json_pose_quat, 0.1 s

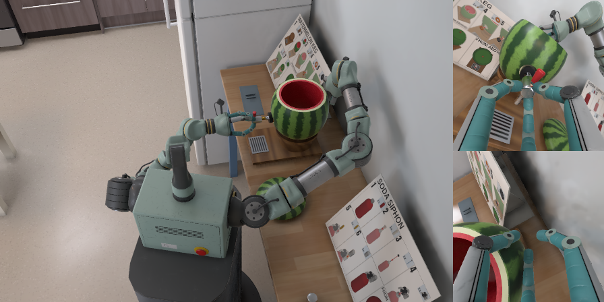R 625 -447 1052, 52 2 -85, -53 -77 -34, 33, tips 0 -25 146, 21 12 146, -21 12 146. L 510 -145 969, 34 -94 -1, -41 -15 90, 19, tips 0 17 144, 17 -9 145, -14 -8 145. Base. Camera -753 -299 2286, 63 13 -76, 17 -98 -3
{"right": {"position": [0.625, -0.447, 1.052], "rotation": [0.101, -0.908, 0.321, -0.251], "gripper": 0.033, "thumb": [0.000, -0.025, 0.146], "index": [0.021, 0.012, 0.146], "middle": [-0.021, 0.012, 0.146]}, "left": {"position": [0.510, -0.145, 0.969], "rotation": [0.651, 0.708, -0.037, 0.271], "gripper": 0.019, "thumb": [0.000, 0.017, 0.144], "index": [0.017, -0.009, 0.145], "middle": [-0.014, -0.008, 0.145]}, "base": [0.000, 0.000, 0.000]}

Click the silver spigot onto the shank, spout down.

{"right": {"position": [0.624, -0.444, 1.041], "rotation": [0.101, -0.908, 0.321, -0.250], "thumb": [0.000, -0.024, 0.146], "middle": [-0.022, 0.012, 0.146]}, "left": {"position": [0.513, -0.152, 0.969], "rotation": [0.651, 0.708, -0.036, 0.271], "gripper": 0.004, "thumb": [0.001, -0.004, 0.133], "index": [-0.013, 0.010, 0.121], "middle": [0.010, 0.004, 0.129]}}
